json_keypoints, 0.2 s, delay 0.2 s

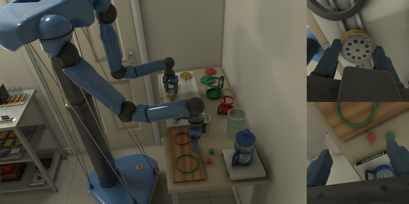R 607 -197 193, 0 0 -100, 0 100 0, 94. L 354 355 50, 0 1 -100, 98 -21 0, 59. Base. Camera 741 -1016 1136, -28 72 -63, 96 26 -12
{"right": {"points": [606.6, -196.9, 313.0, 606.5, -253.9, 193.0, 606.6, -139.9, 193.0]}, "left": {"points": [353.9, 354.3, 169.9, 392.9, 347.1, 49.9, 315.4, 363.7, 49.9]}, "base": [0.0, 0.0, 0.000]}

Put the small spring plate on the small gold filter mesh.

{"right": {"points": [607.3, -196.3, 312.5, 607.3, -253.3, 192.6, 607.3, -139.3, 192.5]}, "left": {"points": [349.5, 348.7, 165.2, 386.4, 341.4, 45.3, 313.3, 358.0, 45.2]}, "base": [0.1, 0.0, 0.000]}
